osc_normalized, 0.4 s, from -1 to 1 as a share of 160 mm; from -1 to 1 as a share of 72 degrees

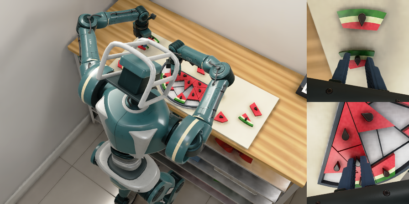R 443 90 51, 0 0 -100, -81 -59 0, 11. L 533 354 43, 0 -2 -100, -36 -93 2, 30. Base. Camera -519 -471 1521, 44 32 -84, 58 -81 0

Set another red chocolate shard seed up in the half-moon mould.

[-0.001, 0.001, -0.008, 0.000, 0.000, 0.000, 0.85, 0.001, -0.001, -0.008, 0.000, 0.000, 0.000, 0.45, 0.000, 0.000, 0.000]
